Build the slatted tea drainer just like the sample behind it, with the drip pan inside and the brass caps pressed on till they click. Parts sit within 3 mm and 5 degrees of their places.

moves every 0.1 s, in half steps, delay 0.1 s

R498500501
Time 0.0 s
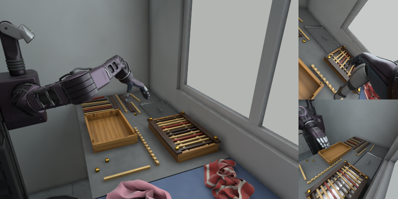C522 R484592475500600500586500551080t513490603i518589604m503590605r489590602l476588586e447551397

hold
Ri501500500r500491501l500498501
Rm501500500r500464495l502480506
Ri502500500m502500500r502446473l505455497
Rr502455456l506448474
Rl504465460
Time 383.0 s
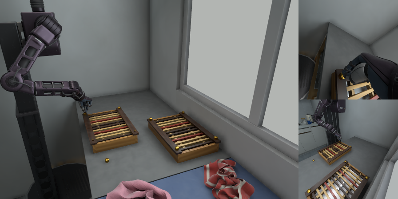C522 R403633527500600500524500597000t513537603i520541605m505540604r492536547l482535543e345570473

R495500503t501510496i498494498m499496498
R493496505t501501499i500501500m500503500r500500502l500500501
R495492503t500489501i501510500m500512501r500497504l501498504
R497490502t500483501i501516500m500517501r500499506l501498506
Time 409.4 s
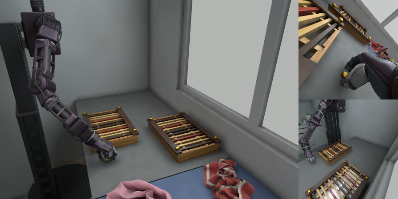C522 R451650439500600500599500515028t513519604i520559605m506560605r492534555l482533550e381574467

hold
Rt500504501i499498501m498497501
Rt500506500i499496500m499495499
Rt500507500m499495498
Rt501508499i499495499m499495498
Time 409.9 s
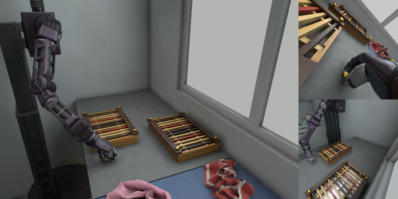C522 R451650439500600500599500514021t513523605i519557606m504557605r492534555l482533550e381574467

Rt501508500i499495499m499495499
Rt501508499i500495499
Rt501509498i500495498m500496499
Rt500510497i500495498m500495498
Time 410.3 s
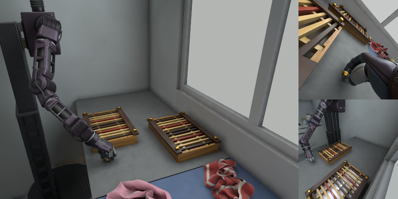C522 R451650439500600500599500514012t513528605i519553605m503553604r492534555l482533550e381574467

hold
Rt499510497
hold
hold
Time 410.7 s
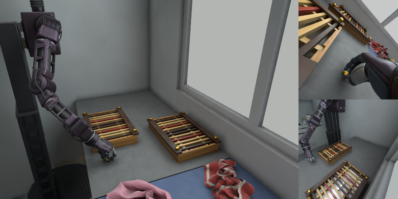C522 R451650439500600500599500514011t513529605i519553605m503552604r492534555l482533550e381574467

R500482503
R500460503
R495432506500498500500
R488412511500494500500
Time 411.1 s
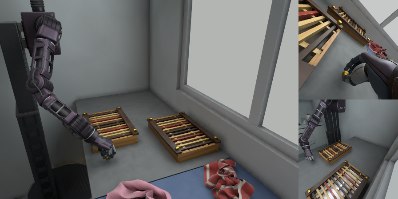C522 R451645439499600500599501514011t512529605i519553604m503552604r492534555l482533550e379573466

R474406526500486500500
R459412539500478500500
R445442554502468499500
R438472561502464499500
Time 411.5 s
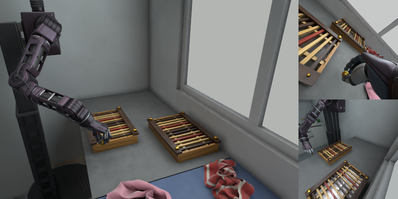C522 R445628444500600499597501525011t512529605i519553604m503552604r492534555l482533550e366566460

R436496562500464500500
R443508558500466500500
R457518543501474502500
R474524528503484500500
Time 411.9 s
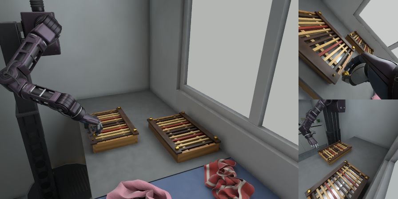C522 R434627455500600499588500547011t512529605i519553604m503552604r492534555l482533550e355563461

R489518512
R497508507500498500500
hold
R500498503
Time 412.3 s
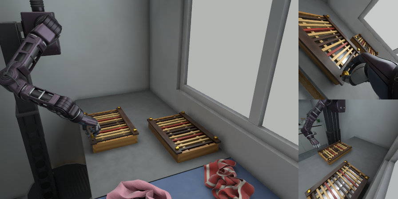C522 R431630458500600500586500551011t512529605i519553604m503552604r492534555l482533550e353564462

hold
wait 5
R499504506498500501500
R497508507495500503500
R499510506
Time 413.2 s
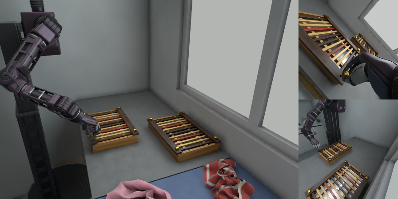C522 R431630458500600500586500551011t512529605i519553604m503552604r492534555l482533550e353564462

R501510502
R504510502
R507510503
R504508502
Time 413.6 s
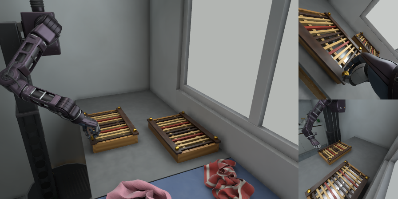C522 R431633458499600498586502551011t512529605i519553604m503552604r492534555l482533550e354565462

R501508502
R500508503
R501506504
R500504503
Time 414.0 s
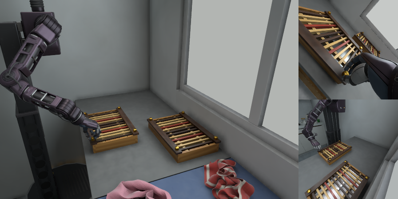C522 R431634458498600498586502551011t512529605i519553604m503552604r492534555l482533550e355566463

hold
hold
hold
hold
hold
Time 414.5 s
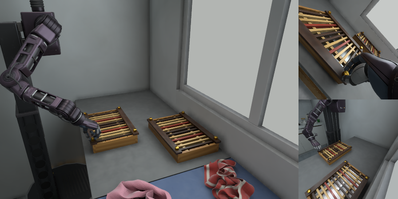C522 R431635458499600498586502551011t512529605i519553604m503552604r492534555l482533550e355566463

R501502502
hold
hold
hold
Rt500505498i500498499m500498499
